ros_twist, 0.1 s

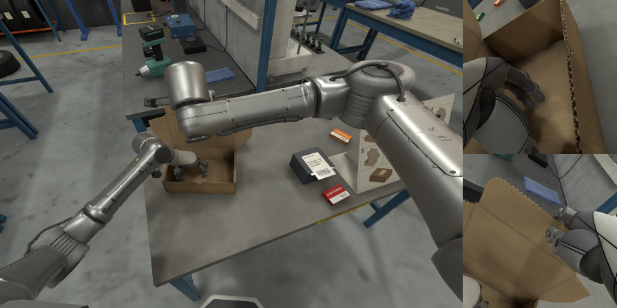R 594 128 290, 7 0 -100, 100 3 7, 40, tips 31 105 101, 29 156 104, 5 166 110, -19 156 105. L 585 188 18, 1 0 -100, -40 92 -1, 73, tips 11 -6 134, 25 -95 135, 6 -95 135, -11 -43 71. Base. Head 3 49. Camera 130 5 696, 65 4 -76, 6 -100 0

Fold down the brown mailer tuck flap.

right_twist: {linear: {x: -0.010, y: 0.001, z: -0.069}, angular: {x: 0.04, y: -0.63, z: 0.00}}
right_gripper: {position: 0.040}
right_thumb: {thumb_x: 0.000, thumb_y: 0.000, thumb_z: 0.000}
right_index: {index_x: 0.000, index_y: 0.000, index_z: 0.000}
right_middle: {middle_x: 0.000, middle_y: 0.000, middle_z: 0.000}
right_ring: {ring_x: 0.000, ring_y: 0.000, ring_z: 0.000}
left_twist: {linear: {x: 0.000, y: 0.000, z: 0.000}, angular: {x: 0.00, y: 0.00, z: 0.00}}
left_gripper: {position: 0.073}
left_thumb: {thumb_x: 0.000, thumb_y: 0.000, thumb_z: 0.000}
left_index: {index_x: 0.000, index_y: 0.000, index_z: 0.000}
left_middle: {middle_x: 0.000, middle_y: 0.000, middle_z: 0.000}
left_ring: {ring_x: 0.000, ring_y: 0.000, ring_z: 0.000}
cmd_vel: {linear: {x: 0.000, y: 0.000}, angular: {z: 0.00}}
head: {pan: 0.00, tilt: 0.00}
